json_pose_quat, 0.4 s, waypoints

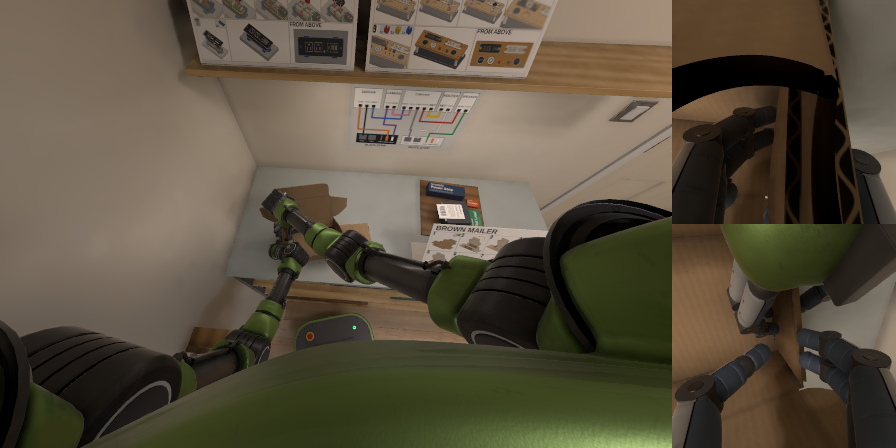R 545 127 90, 3 36 -93, 7 93 36, 24, tips 0 -20 145, 12 20 147, -12 21 147. L 529 151 28, 62 0 -79, -1 100 0, 5, tips 0 8 142, 12 -14 146, -12 -14 146. Base. Camera 97 -10 965, 46 -9 -89, -18 -98 0
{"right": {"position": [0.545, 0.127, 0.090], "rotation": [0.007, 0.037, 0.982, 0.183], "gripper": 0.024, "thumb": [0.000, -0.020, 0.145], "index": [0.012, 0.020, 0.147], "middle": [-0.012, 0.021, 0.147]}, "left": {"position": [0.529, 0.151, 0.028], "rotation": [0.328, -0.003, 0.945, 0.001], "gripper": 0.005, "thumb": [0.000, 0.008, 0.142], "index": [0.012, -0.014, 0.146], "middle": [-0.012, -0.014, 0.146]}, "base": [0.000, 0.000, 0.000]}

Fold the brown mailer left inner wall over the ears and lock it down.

{"right": {"position": [0.544, 0.128, 0.082], "thumb": [0.000, -0.021, 0.145], "middle": [-0.012, 0.020, 0.147]}, "left": {"position": [0.529, 0.151, 0.029], "rotation": [0.328, -0.004, 0.945, 0.001], "gripper": 0.000, "thumb": [0.000, 0.003, 0.140], "index": [0.012, -0.011, 0.144], "middle": [-0.012, -0.008, 0.145]}}
